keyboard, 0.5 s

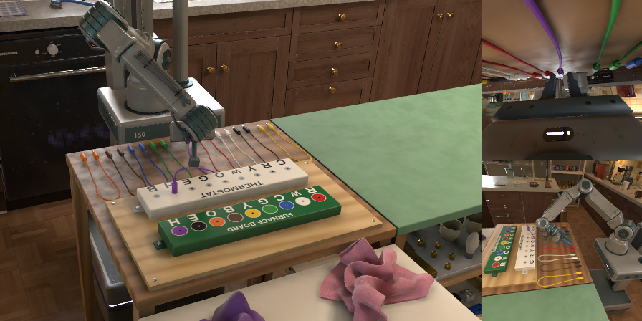R -108 746 1459, -18 57 80, -97 0 -22, 22. Base. Camera 770, 2 49 87, 100 -5 0

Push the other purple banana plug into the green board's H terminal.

> f9 w1
